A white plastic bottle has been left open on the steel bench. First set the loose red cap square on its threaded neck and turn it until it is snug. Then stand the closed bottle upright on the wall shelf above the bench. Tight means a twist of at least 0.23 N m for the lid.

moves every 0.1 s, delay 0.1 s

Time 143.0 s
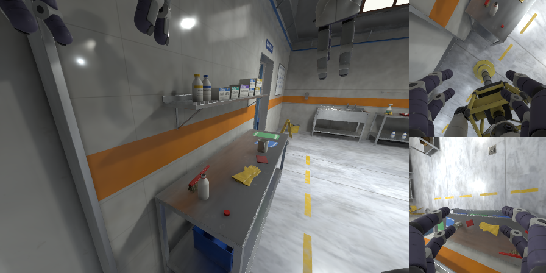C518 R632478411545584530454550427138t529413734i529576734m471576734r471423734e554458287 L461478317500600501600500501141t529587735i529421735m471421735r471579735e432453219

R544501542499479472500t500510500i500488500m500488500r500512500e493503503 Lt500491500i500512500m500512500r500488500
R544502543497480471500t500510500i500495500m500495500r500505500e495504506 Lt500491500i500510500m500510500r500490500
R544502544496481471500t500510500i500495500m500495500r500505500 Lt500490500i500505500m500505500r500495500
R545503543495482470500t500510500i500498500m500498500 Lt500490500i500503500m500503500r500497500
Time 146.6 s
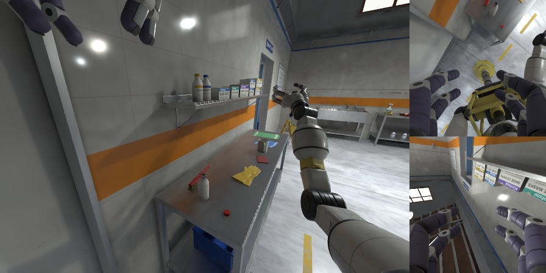C518 R649507531508463593403518515100t529437735i529563734m471563734r471437734e619614367 L461478317500600501600500501100t529563735i529438735m471438735r471562735e431453219

R462517510500494469500
R468514508501494473500
R475512506501495478500
R485509503501496485500e542470486
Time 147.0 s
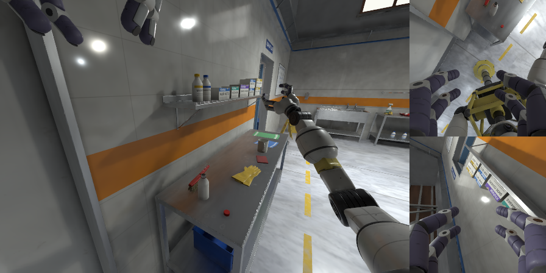C518 R633513537491463593418556514100t529437735i529563734m471563734r471437734e642608360 L462478317500600501600500501100t529563735i529438735m471438735r471562735e431453219

Re527480491
hold
R499497497499498499500
hold
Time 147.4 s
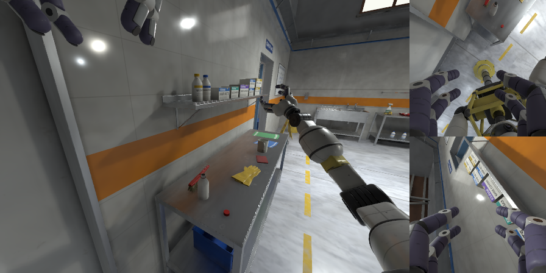C518 R630515537485463592423563513100t529437735i529563734m471563734r471437734e651602357 L462478317500600501600500501100t529563735i529438735m471438735r471562735e431453219

hold
hold
R496505494497499499500t500508500i500492500m500492500r500508500 L500504503501501500500
R491510487495500498500t500512500i500488500m500488500r500512500 L500509506502503500500e489498496
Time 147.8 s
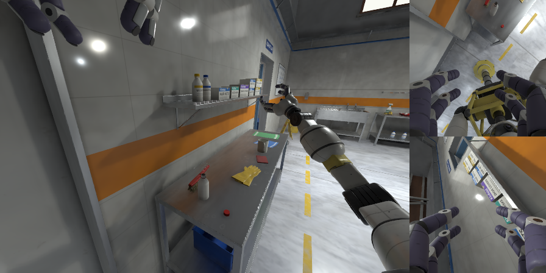C518 R629515537484465592424564511100t529437735i529562734m471563734r471437734e652601356 L461478317500600501600500501100t529563735i529438735m471438735r471562735e431453219

R487516479492501497500t500512500i500488500m500488500r500512500 L500515509505505500500e480497492
R483522474488501496500t500512500i500488500m500488500r500512500 L498520513507507500500e472496488
R478528465485500495500t500511500i500488500m500488500r500512500 L498527516509509499500e461497488
R474531460484500494500t500504499i500494499m500494499r500505499 L499531520511511498500e450500489
